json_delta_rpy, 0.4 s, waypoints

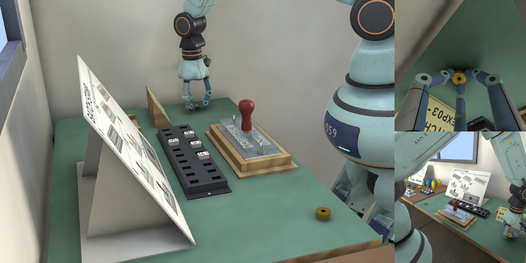R 340 -360 836, 0 0 -100, -20 98 0, 21, tips 0 -21 146, 15 9 146, -15 9 146. Base. Camera 741 941 1307, -27 -88 -38, -95 32 -5

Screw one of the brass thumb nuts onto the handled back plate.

{"arm": {"position": {"x": 0.0, "y": 0.0, "z": 5.1}, "grip": 0.04, "thumb": {"thumb_x": 0.0, "thumb_y": 10.1, "thumb_z": -4.0}, "index": {"index_x": -13.3, "index_y": -8.0, "index_z": -7.5}, "middle": {"middle_x": 12.9, "middle_y": -8.1, "middle_z": -7.2}}, "base": {"forward": -0.2, "left": 0.1, "turn_left": 0.0}}
